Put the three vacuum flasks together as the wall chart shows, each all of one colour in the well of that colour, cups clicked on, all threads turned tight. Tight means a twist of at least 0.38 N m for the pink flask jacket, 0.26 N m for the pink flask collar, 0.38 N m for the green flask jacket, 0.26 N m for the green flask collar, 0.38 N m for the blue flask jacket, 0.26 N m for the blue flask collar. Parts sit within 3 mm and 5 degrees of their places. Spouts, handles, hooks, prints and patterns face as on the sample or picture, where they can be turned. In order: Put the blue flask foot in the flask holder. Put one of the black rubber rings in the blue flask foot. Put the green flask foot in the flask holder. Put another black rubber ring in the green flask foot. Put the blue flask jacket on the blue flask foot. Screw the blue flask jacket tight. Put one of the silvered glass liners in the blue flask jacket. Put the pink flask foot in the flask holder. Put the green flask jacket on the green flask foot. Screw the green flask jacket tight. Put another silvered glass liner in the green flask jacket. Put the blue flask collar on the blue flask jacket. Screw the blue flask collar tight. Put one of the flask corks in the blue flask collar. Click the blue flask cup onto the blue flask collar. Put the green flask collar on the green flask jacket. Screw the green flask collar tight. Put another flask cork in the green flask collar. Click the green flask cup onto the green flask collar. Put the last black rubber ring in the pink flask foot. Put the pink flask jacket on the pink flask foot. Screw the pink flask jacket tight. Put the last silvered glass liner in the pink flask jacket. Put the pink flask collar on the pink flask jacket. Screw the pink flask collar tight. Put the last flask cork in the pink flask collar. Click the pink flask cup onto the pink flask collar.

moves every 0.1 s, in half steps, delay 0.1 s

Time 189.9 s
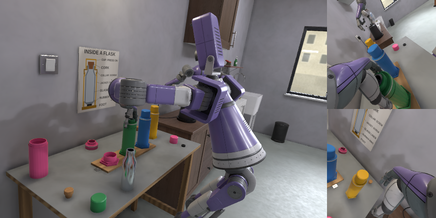C514 R517566617500600499403500525070t515504624i523589626m506589626r490540566e613524633 L465592526500600499483499402080t515501624i524406625m507406625r490460566e478531432

L502500500502418498500
L500500500500420500500
L498500500500420500500
L498500502500416500500
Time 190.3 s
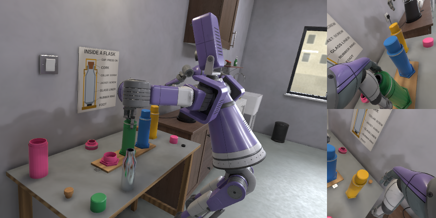C514 R517566617500600499403500525070t515504624i523589626m506589626r490540566e613524633 L465592526500600499542499409080t515501624i524406625m507406625r490460566e479532430

L498500502500402500500
L498500502500396502500e456492580
L498500502500390502500
L498500502500388502500e454492618
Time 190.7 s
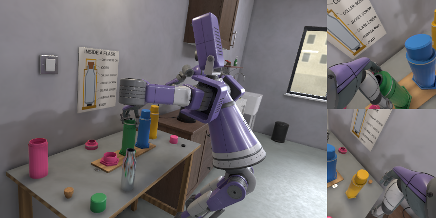C514 R517566617500600500403500525070t515504624i523589626m506589626r490540566e613524633 L465592526501600500591499459080t515501624i524406625m507406625r490460566e471531445

L500500502498388500500
L502500500498390500500e476476620
L502502500496400500500e487450603
L500498500496420500500t500497500i500504500m500504500e500440580
